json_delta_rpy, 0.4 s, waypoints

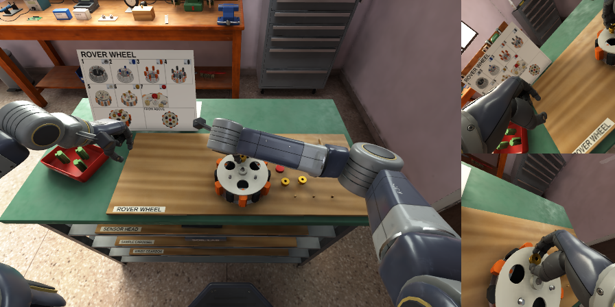R 517 -36 95, 0 1 -100, 82 -57 0, 19, tips 17 29 124, 23 64 125, 6 62 125, -10 43 56, -22 41 51. L 474 298 173, 0 0 -100, -96 26 0, 17, tips 15 -25 124, 15 -69 126, 6 -43 74, -10 -40 66, -21 -39 59. Base. Head 0 52. Camera 109 3 637, 61 0 -79, 0 -100 0

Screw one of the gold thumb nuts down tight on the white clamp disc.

{"right": {"position": {"x": 0.5, "y": -0.6, "z": 0.7}, "rotation": {"roll": -0.2, "pitch": 0.0, "yaw": 22.4}, "grip": 0.26, "thumb": {"thumb_x": -0.1, "thumb_y": -3.5, "thumb_z": 0.3}, "index": {"index_x": 0.3, "index_y": 4.0, "index_z": 0.1}, "middle": {"middle_x": 0.0, "middle_y": 4.0, "middle_z": 0.1}, "ring": {"ring_x": 0.1, "ring_y": -0.4, "ring_z": 0.1}, "little": {"little_x": 0.4, "little_y": -0.2, "little_z": 0.1}}, "left": {"position": {"x": -0.1, "y": -0.6, "z": 0.2}, "thumb": {"thumb_x": -0.1, "thumb_y": -0.1, "thumb_z": 0.0}, "index": {"index_x": -0.1, "index_y": 0.3, "index_z": -0.1}, "middle": {"middle_x": -0.1, "middle_y": -0.1, "middle_z": 0.3}, "ring": {"ring_x": -0.1, "ring_y": -0.2, "ring_z": 0.0}, "little": {"little_x": 0.2, "little_y": -0.1, "little_z": 0.5}}, "base": {"forward": 0.1, "left": 0.0, "turn_left": 0.0}, "head": {"pan": 0.1, "tilt": 0.0}}
